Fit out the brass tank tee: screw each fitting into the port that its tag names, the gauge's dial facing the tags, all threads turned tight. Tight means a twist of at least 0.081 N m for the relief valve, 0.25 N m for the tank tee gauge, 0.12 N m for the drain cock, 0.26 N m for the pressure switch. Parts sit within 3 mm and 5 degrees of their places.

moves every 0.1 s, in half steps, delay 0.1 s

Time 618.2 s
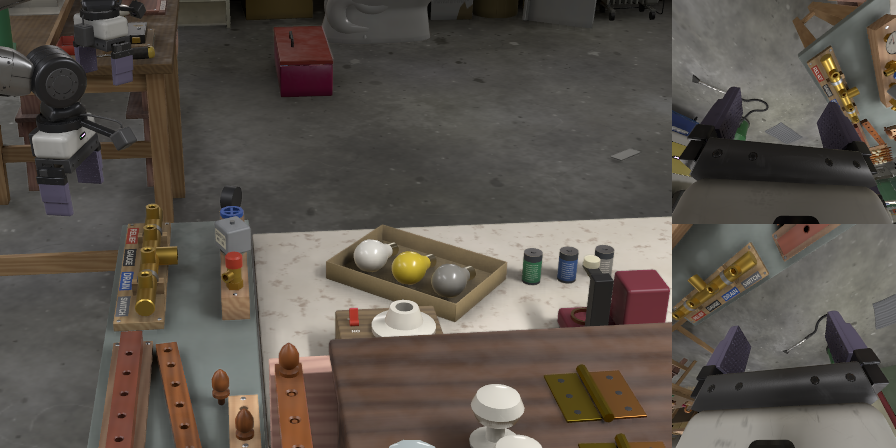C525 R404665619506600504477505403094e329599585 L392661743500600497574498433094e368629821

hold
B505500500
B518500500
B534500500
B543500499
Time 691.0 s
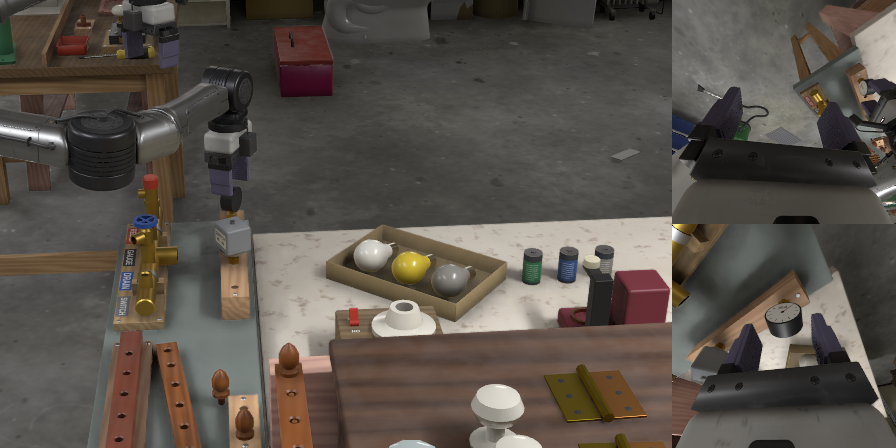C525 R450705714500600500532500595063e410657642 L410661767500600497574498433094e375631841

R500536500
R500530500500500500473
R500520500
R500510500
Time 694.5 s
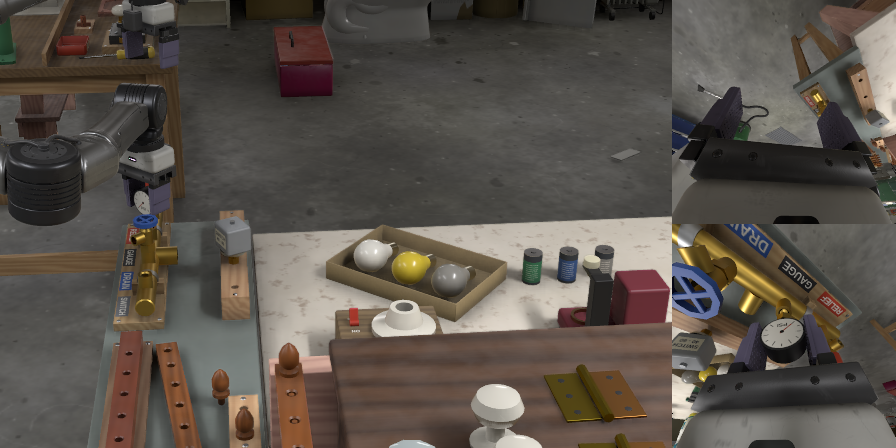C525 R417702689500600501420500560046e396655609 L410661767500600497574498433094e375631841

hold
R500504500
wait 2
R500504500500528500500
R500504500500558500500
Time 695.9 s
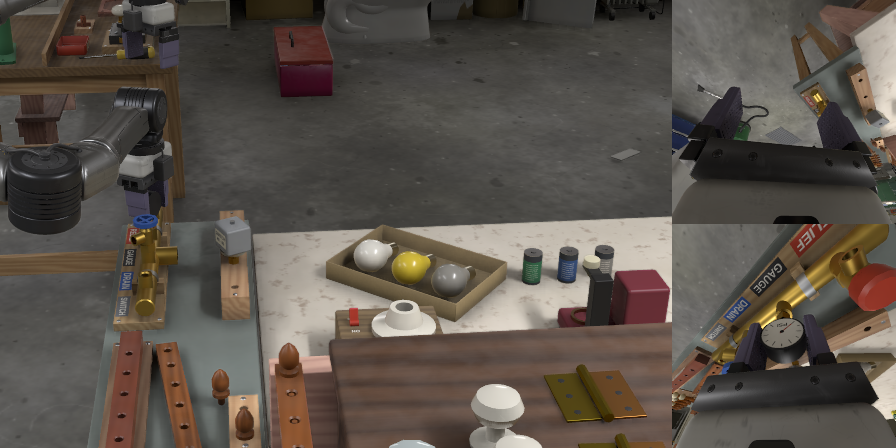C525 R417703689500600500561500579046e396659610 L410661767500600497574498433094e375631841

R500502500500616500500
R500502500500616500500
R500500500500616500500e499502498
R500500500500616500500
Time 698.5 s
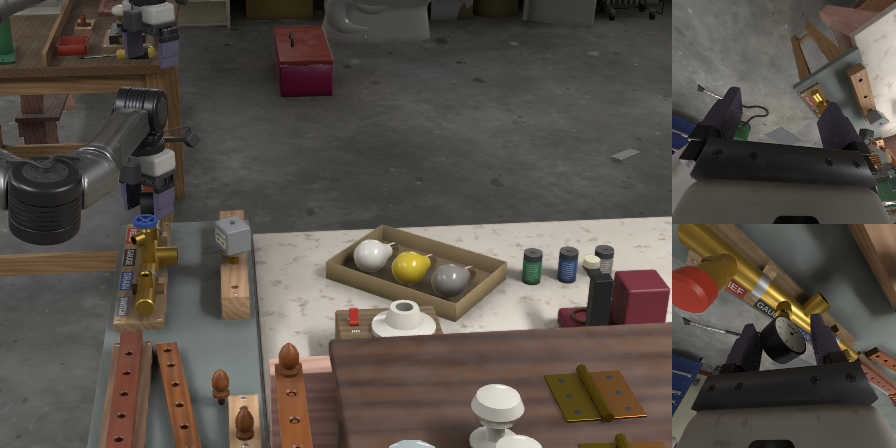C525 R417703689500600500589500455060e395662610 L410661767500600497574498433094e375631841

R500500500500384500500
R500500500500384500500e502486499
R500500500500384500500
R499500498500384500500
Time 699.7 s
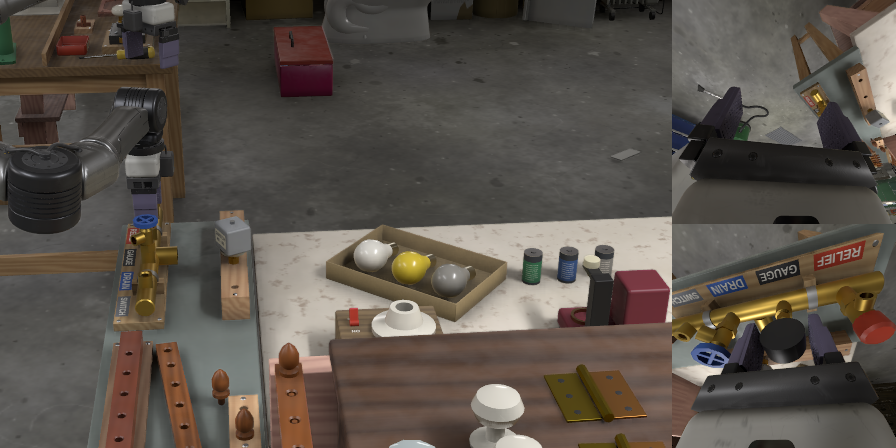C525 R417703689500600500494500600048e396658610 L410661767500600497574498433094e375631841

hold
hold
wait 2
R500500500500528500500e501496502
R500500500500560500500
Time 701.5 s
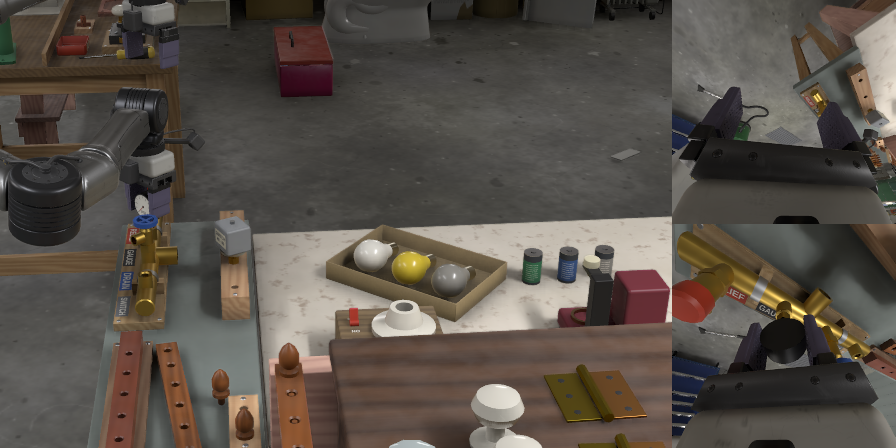C525 R417703689500600500559500420046e395663610 L410661767500600497574498433094e375631841

R500500500499596498500
R500500500499572498514
R500500500499544498500
R500500500499518498500
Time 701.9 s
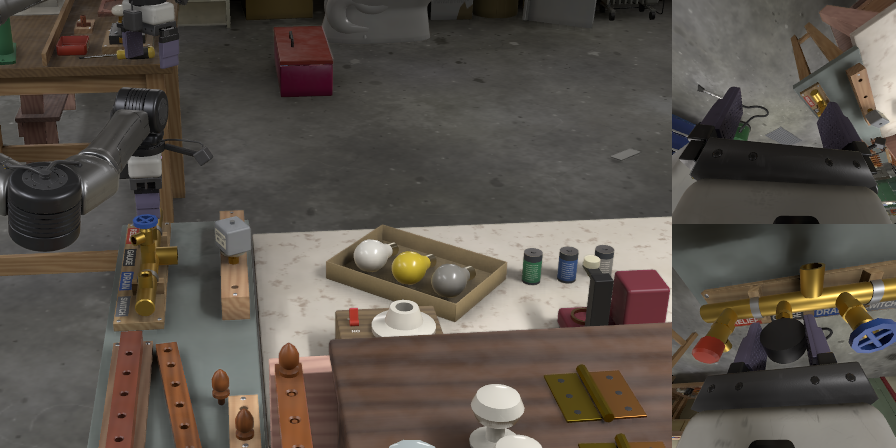C525 R417703689500600500508500400051e395665610 L410661767500600497574498433094e375631841

hold
R500500500500500500500
hold
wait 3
R500500500500470500500
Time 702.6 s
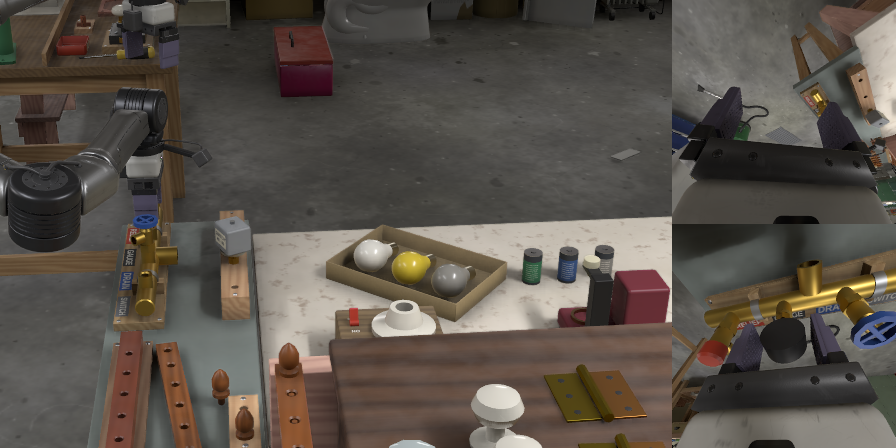C525 R417703689500600500506500400060e395665610 L410661767500600497574498433094e375631841

R500500500500438500500
R500500500500412500500
R500500500500394500500e501486497
R500500500500384500500
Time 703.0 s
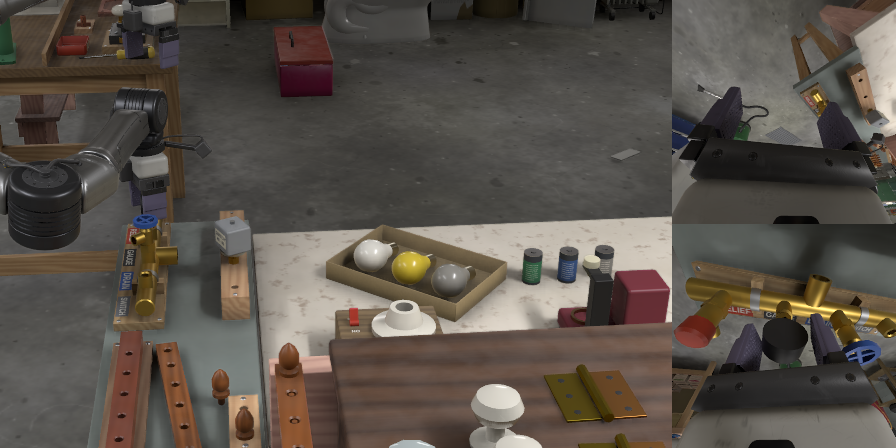C525 R417703689500600500563500422060e395663610 L410661767500600497574498433094e375631841

R499500498500384500500
R500500500500384500500
R500500500500384500500
R500500500500384500500
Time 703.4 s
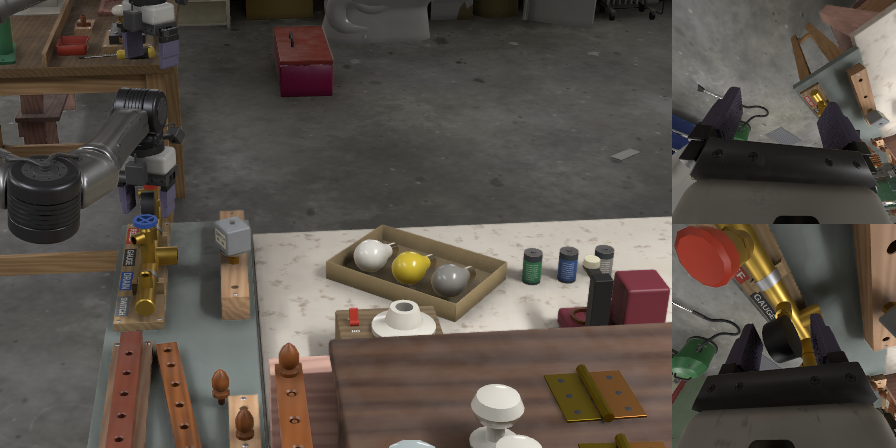C525 R417703689500600500600500498060e395661610 L410661767500600497574498433094e375631841

R500500500500384500500e502486499
R500500500500384500500
R500500500500384500500
R500500500500384500500
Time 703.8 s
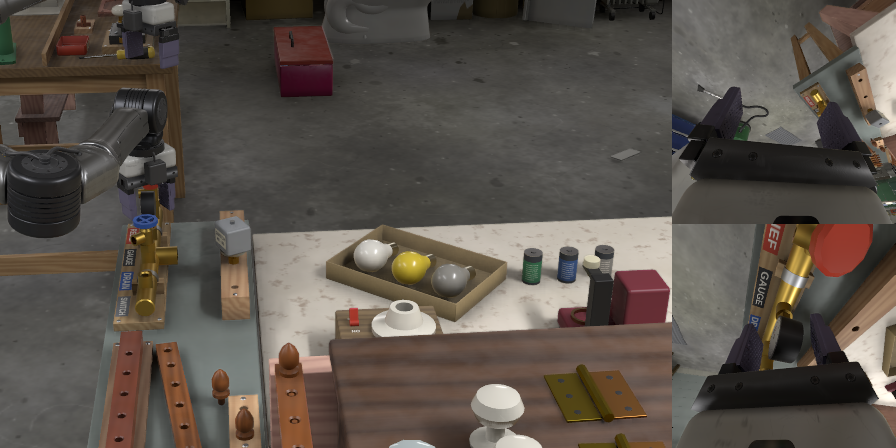C525 R417703689500600500566500575060e395659610 L410661767500600497574498433094e375631841

R500500500500388500500
R500500500500402500500
R500500500500424500475
R500500500500456500500
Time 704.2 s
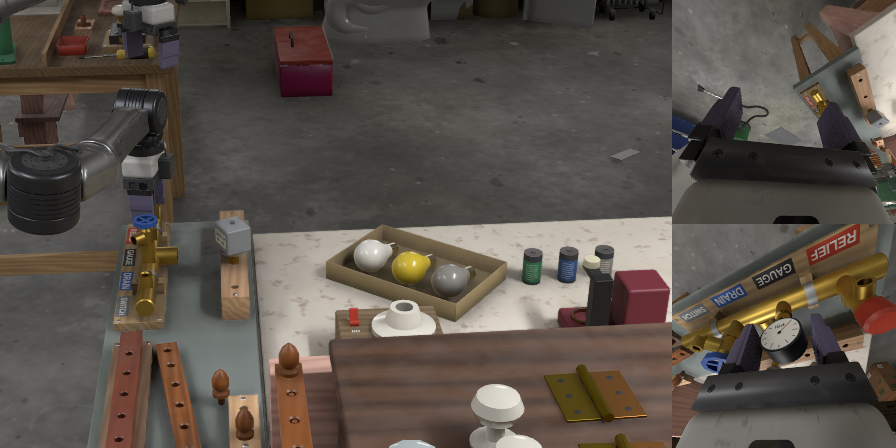C525 R417703689500600501499499600060e395658609 L410661767500600497574498433094e375631841

R500500500500482500500
hold
hold
R500500500500500500500
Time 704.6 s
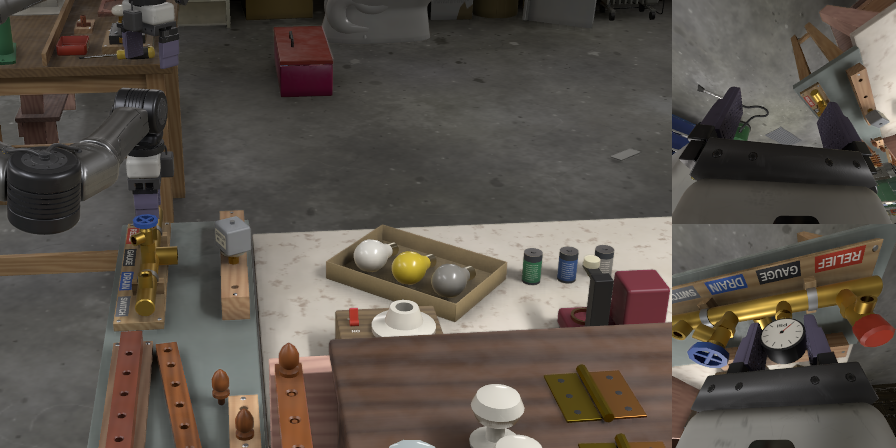C525 R417703689500600500491499600046e395658609 L410661767500600497574498433094e375631841

hold
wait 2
R500500500500530500500
R500500500500562500500e501498504
R500500500500588500500
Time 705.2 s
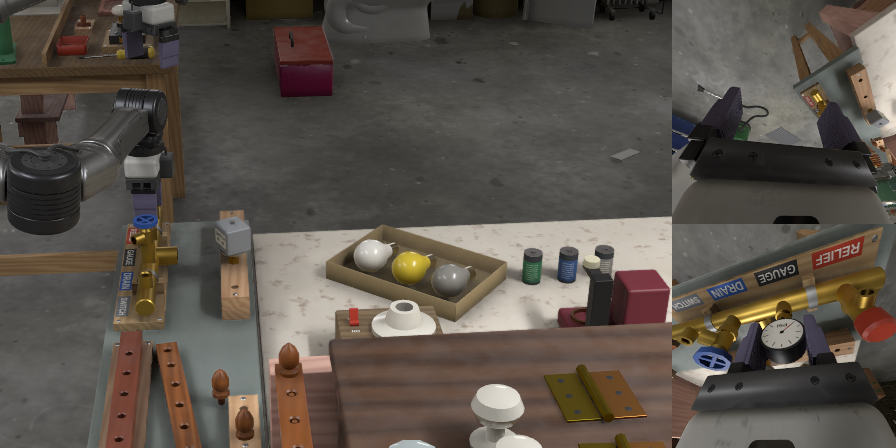C525 R417703689500600500506500600046e395658609 L410661767500600497574498433094e375631841

R500500500500606500500
R500500500500614500500
R500500500500616500500
R500500500500616500500e500504500
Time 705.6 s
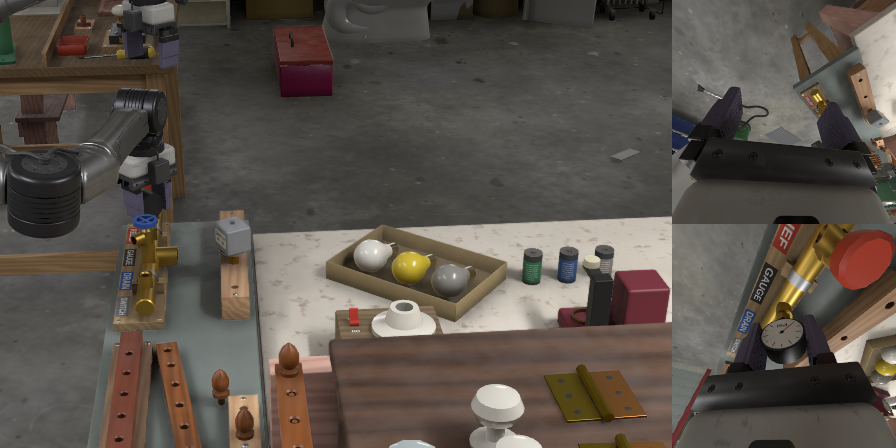C525 R417703689500600500582500557046e395660610 L410661767500600497574498433094e375631841

R500500500500616500500
R500500500500616500500
R500500500500616500500
R500500500500616500500
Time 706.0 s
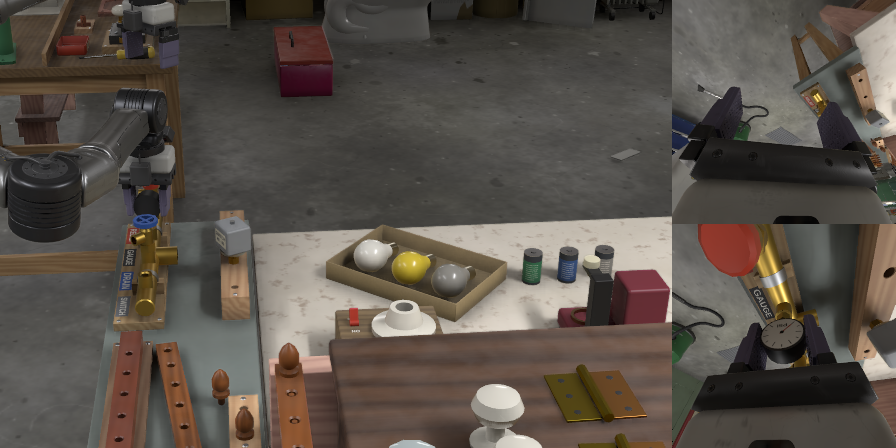C525 R417703689500600500597500474046e395662610 L410661767500600497574498433094e375631841

R500500500500616500500
R500500500500616500500e500502500
R500500500500616500500
R500500500500616500500
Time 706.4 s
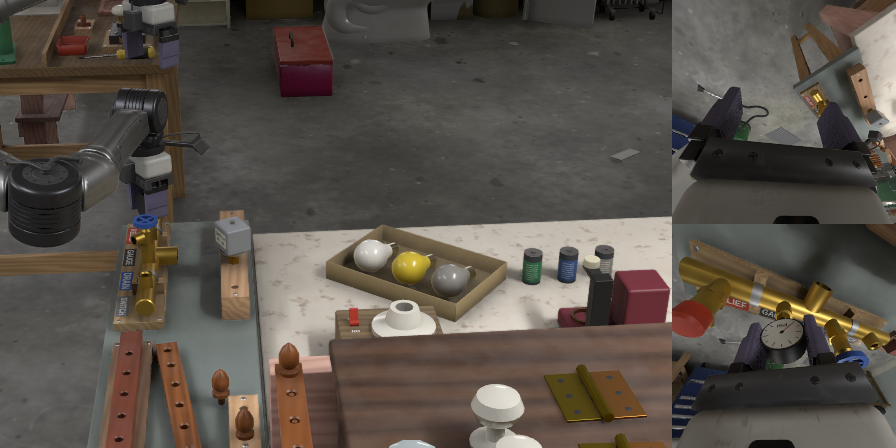C525 R417704689500600500543500410046e395663610 L410661767500600497574498433094e375631841

R500500500500616500500
R500500500500618500500
R500500500500614500500
R500500500500598500500
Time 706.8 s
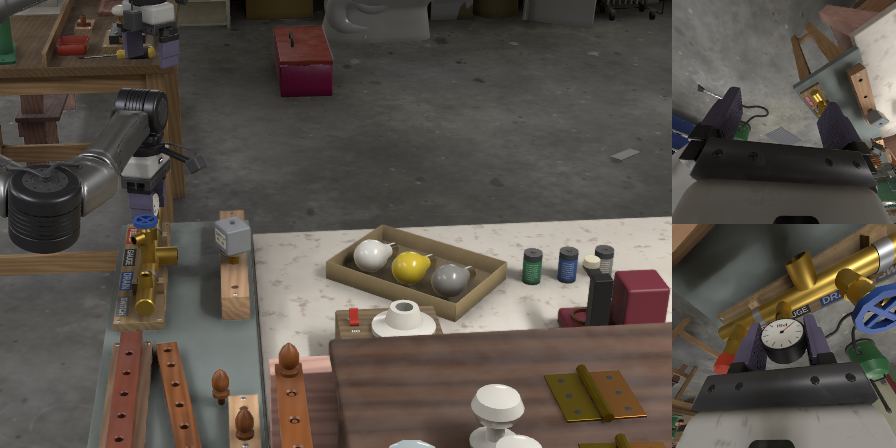C525 R417704689500600500459500409046e394666611 L410661767500600497574498433094e375631841

R500500500500576500514
R500500500500544500500
R500500500500518500500
hold
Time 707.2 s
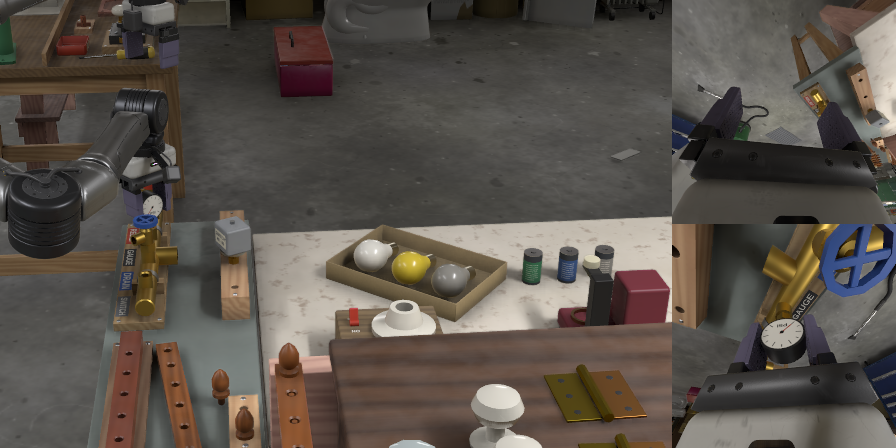C525 R417704689500600500428500430046e394668611 L410661767500600497574498433094e375631841

hold
hold
hold
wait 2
R500500500500458500500
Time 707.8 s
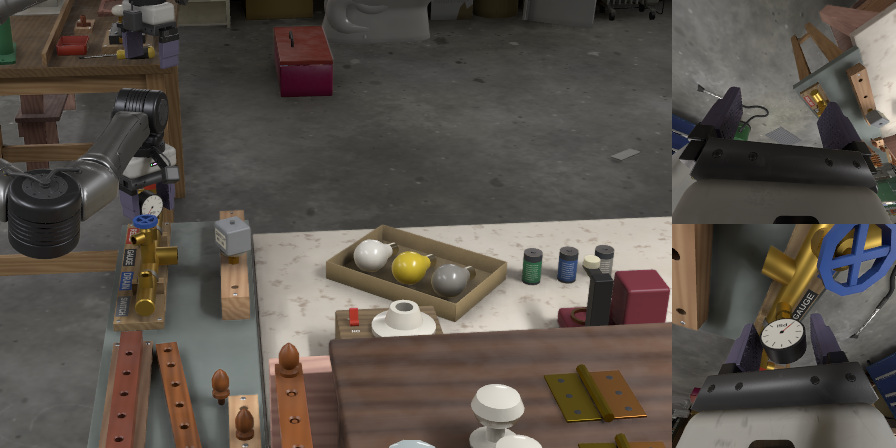C525 R417704689499600500428500431060e394668611 L410661767500600497574498433094e375631841

R500500500500414500500e503482497
R500500500500392500500
R500500500500386500500
R500500500500384500500
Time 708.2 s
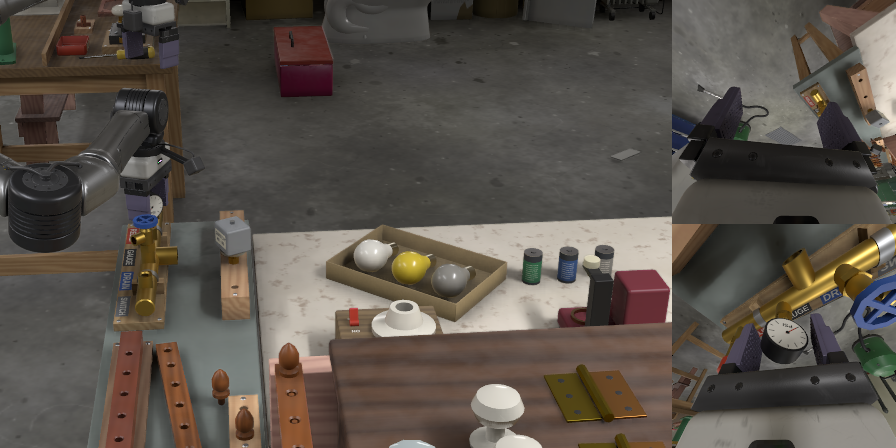C525 R417704689500600500494500400060e395665610 L410661767500600497574498433094e375631841

R500500500500384500500
R500500500500384500500
R500500500500384500500
R500500500500384500500
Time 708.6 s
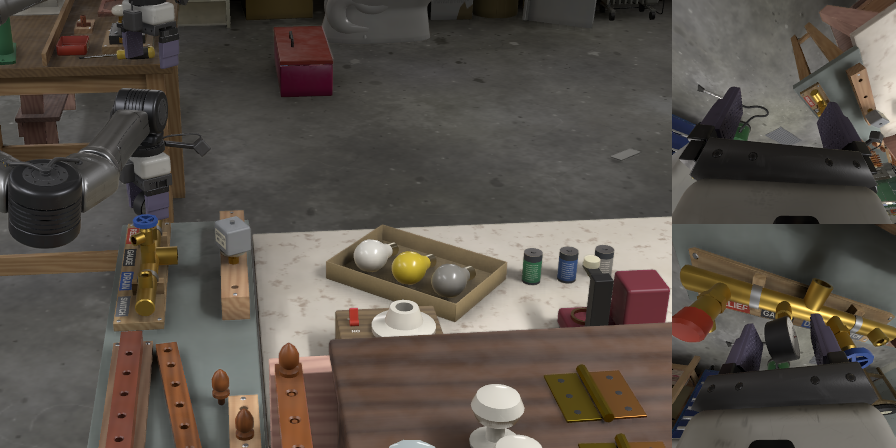C525 R417704689500600500564500423060e395663610 L410661767500600497574498433094e375631841

R500500500500384500500
R500500500500384500500e501484497
R500500500501384502500
R500498500500384500500
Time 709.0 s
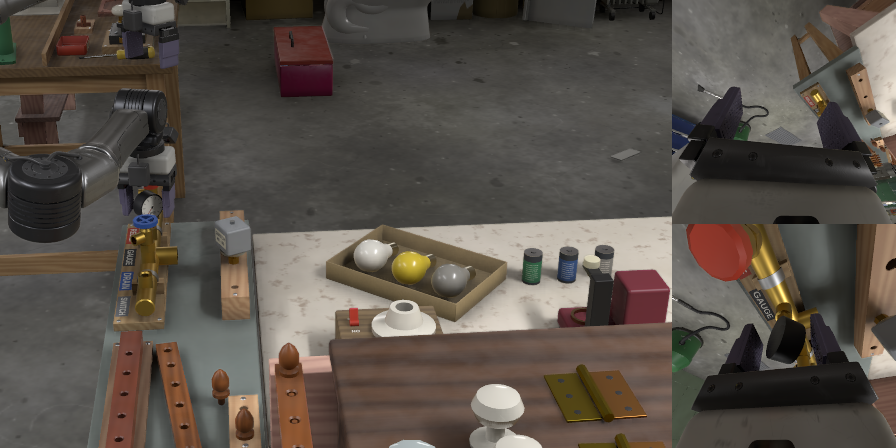C525 R417704689500600500599500511060e395660610 L410661767500600497574498433094e375631841

R499500498500384500500
R500500500500384500500
R500500500500384500500
R500500500500384500500
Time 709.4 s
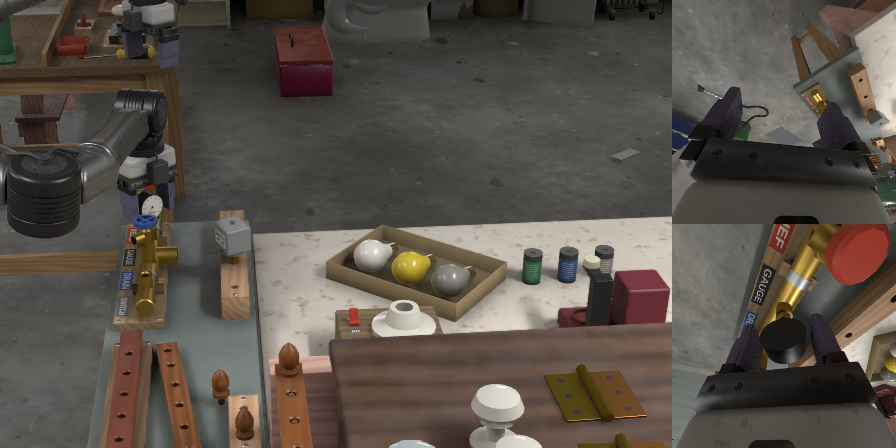C525 R417704689500600500556500583060e395659610 L410661767500600497574498433094e375631841

R500500500500384500500
R500500500498384501500e503488503
R500500500498384501500
R500500500500390500500
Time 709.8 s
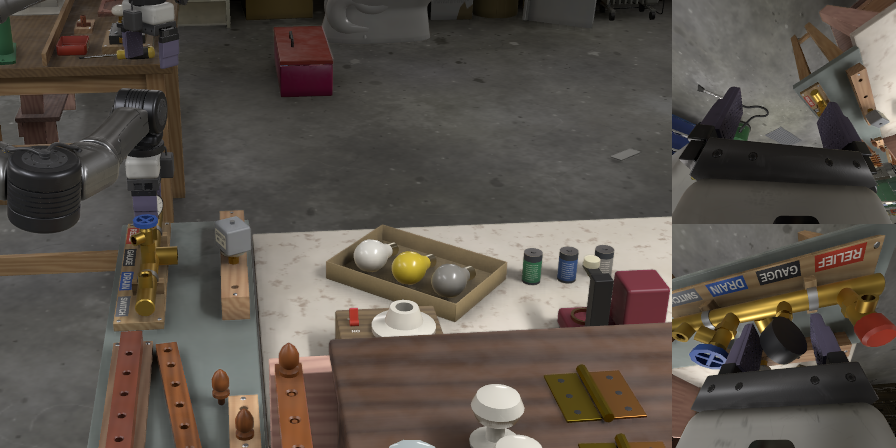C525 R417704689500600500472500596060e396657610 L410661767500600497574498433094e375631841

R500500500500400500460
R500500500500436500460
R500500500500474500460
R500500500500494500460
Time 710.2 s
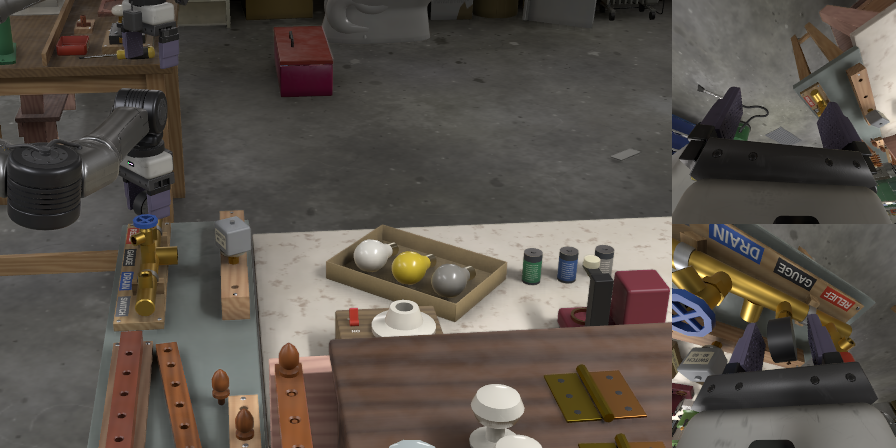C525 R417704689500600500430500572050e396656610 L410661767500600497574498433094e375631841

R500500500500500500465
hold
hold
hold
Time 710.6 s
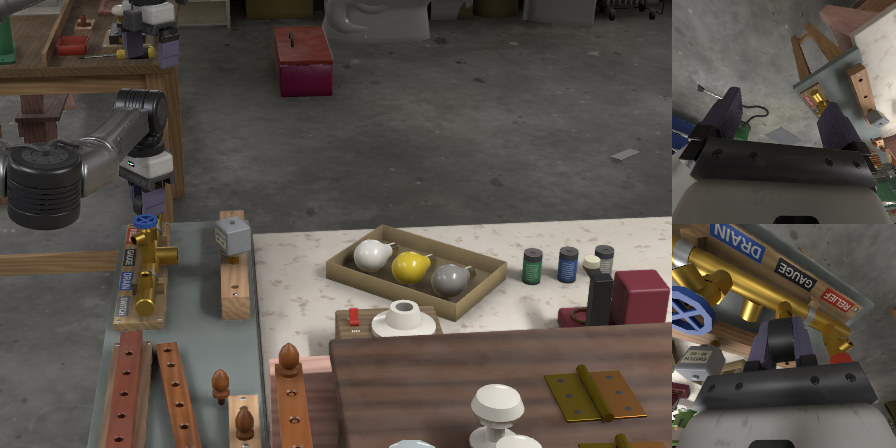C525 R417704689500600500430500571022e396656610 L410661767500600497574498433094e375631841

hold
R500500500500544500500
R500500500500588500500e501502502
R500500500500608500500
R500500500500612500500
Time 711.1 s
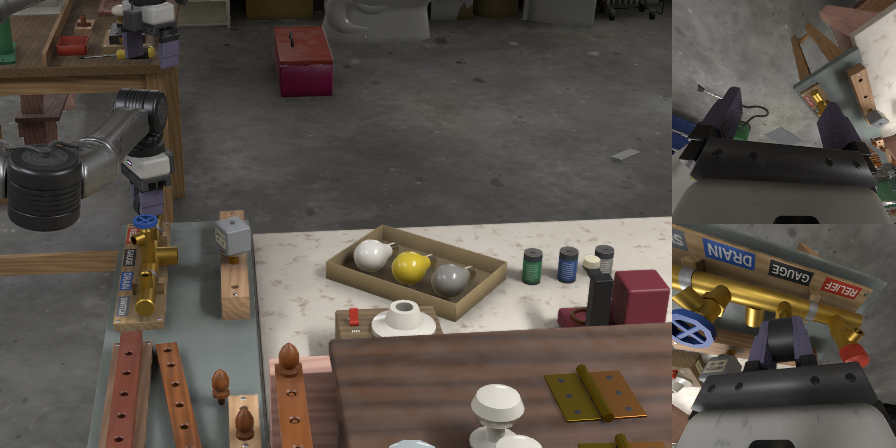C525 R417704689500600500465500594022e396657610 L410661767500600497574498433094e375631841

R500500500500616500500
R500500500500616500500e500504500
R500500500500616500500
R500500500500616500500
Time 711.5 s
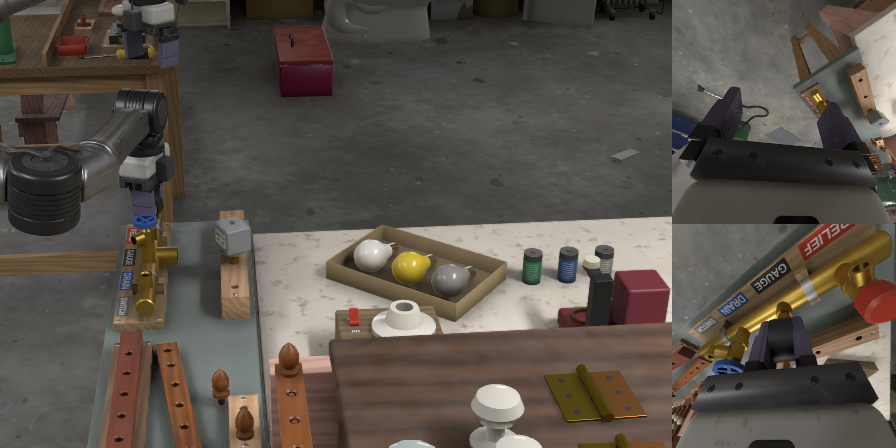C525 R417704689500600500549500587022e396659610 L410661767500600497574498433094e375631841

R500500500500616500500
R500500500500616500500
R500500500500618500500
R500500500500618500500e500502500
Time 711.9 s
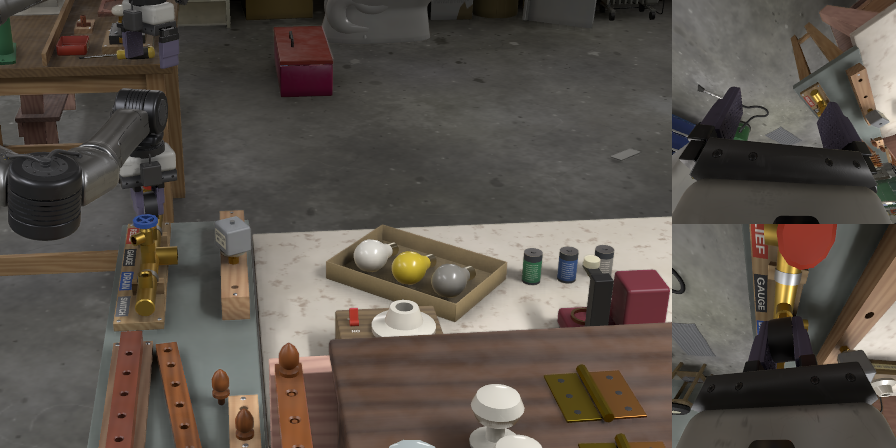C525 R417704689500600500598500519022e395661610 L410661767500600497574498433094e375631841

R500500500500616500500
R500500500500616500500
R500500500500616500500
R500500500500616500500
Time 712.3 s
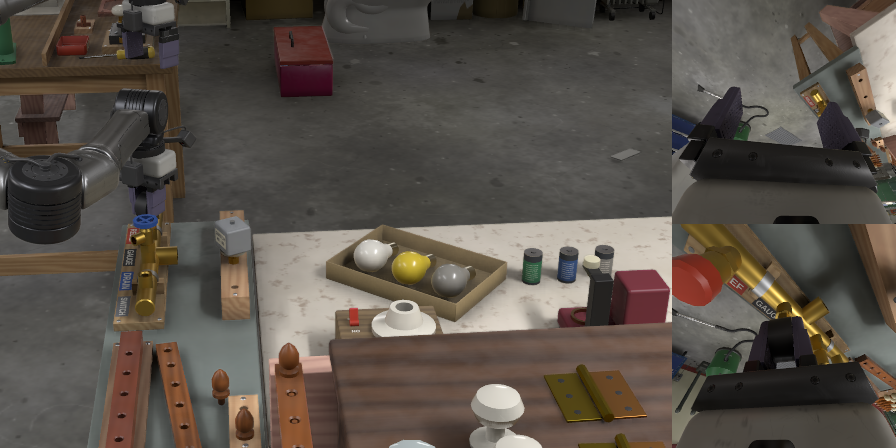C525 R417704689500600500577500437022e395663610 L410661767500600497574498433094e375631841

R500500500500616500500
R500500500500616500500
R500500500500616500500
R500500500500616500500
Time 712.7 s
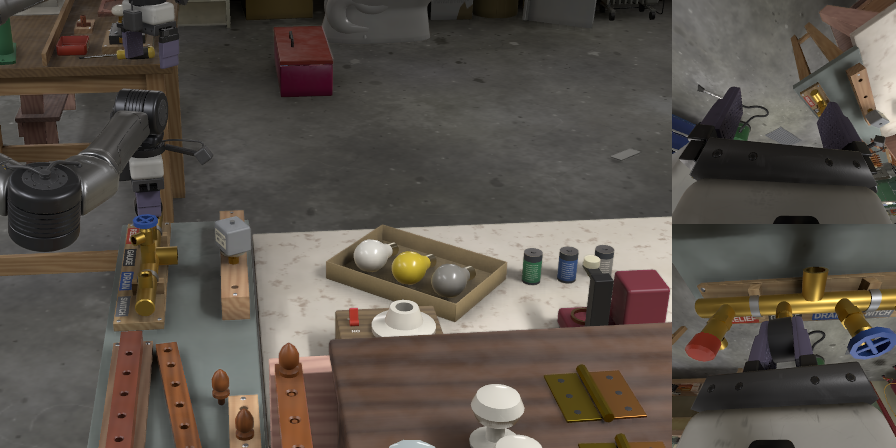C525 R417704689500600500513500401022e395665610 L410661767500600497574498433094e375631841

R500500500500612500500e498504501
R500500500500600500538
R500500500500564500500
R500500500500526500500
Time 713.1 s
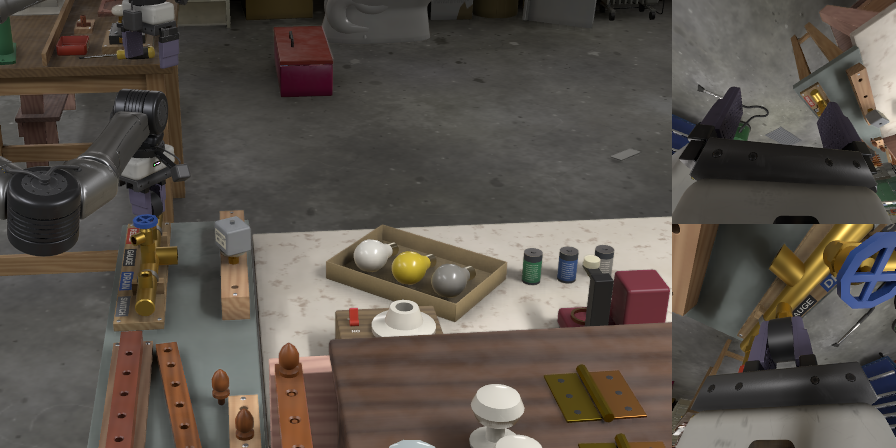C525 R417704689500600500432500427022e394667610 L410661767500600497574498433094e375631841

hold
hold
hold
hold
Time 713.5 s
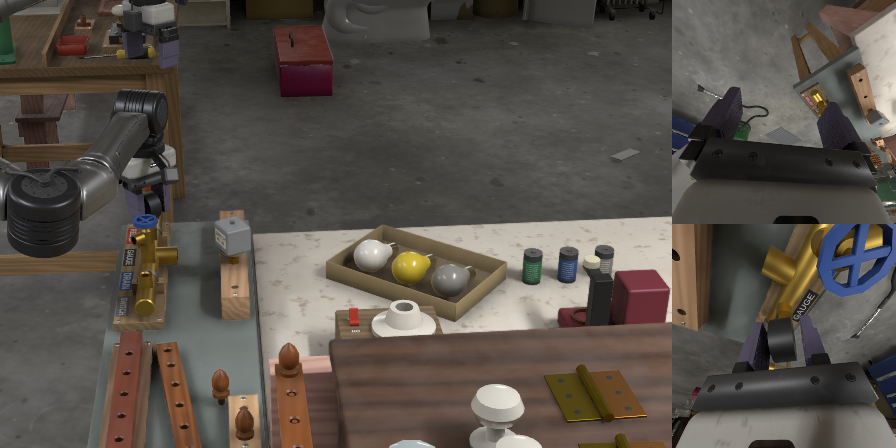C525 R417704689500600500428500431048e394667610 L410661767500600497574498433094e375631841

hold
hold
R500500500500458500500
R500500500500414500500
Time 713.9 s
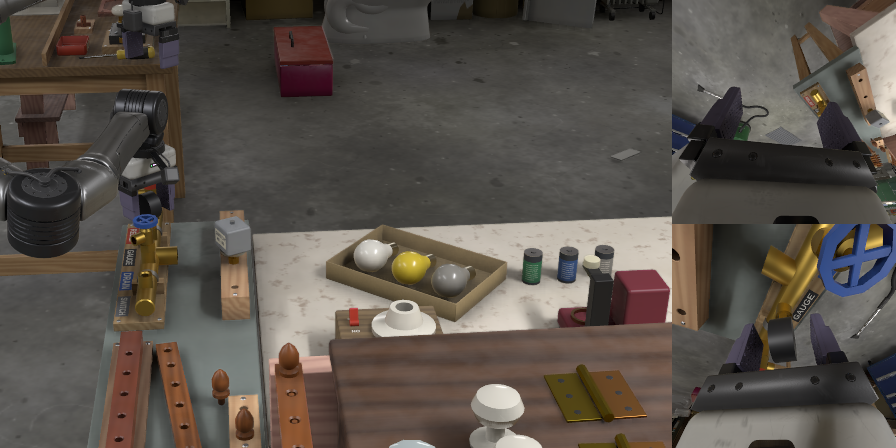C525 R417704689500600500428500431060e394667610 L410661767500600497574498433094e375631841

R500500500500392500500
R500500500500386500500
R500500500500384500500
R500500500500384500500
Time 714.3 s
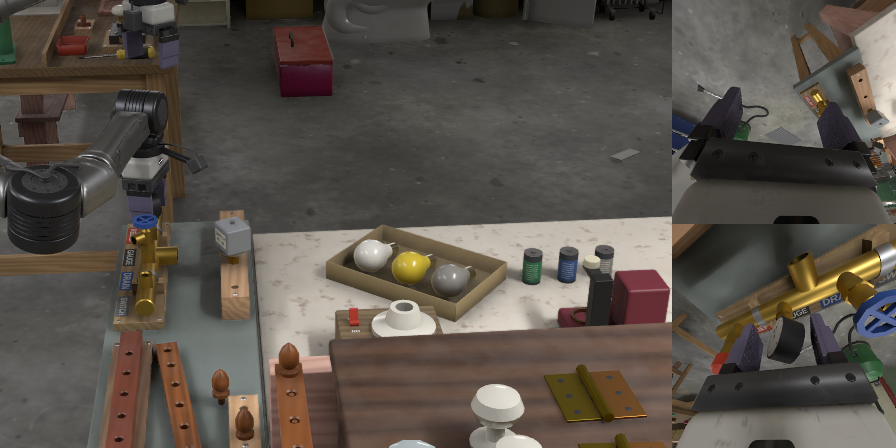C525 R417704689500600500493500400060e394665610 L410661767500600497574498433094e375631841

R500500500500384500500e503482497
R500498500500384500500
R499498498500386500500
R500500500500384500500
